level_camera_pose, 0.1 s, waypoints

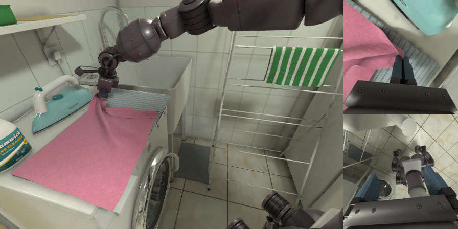R 804 190 415, 0 100 0, 49 0 -87, 94. L -307 345 651, -41 91 7, -15 -15 98, 2. Camera 1260, -1 58 82, 100 2 0
R701548354500600500549500413094 L423586413459591507485485598002

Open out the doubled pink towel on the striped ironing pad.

L421592419456589509483482597005
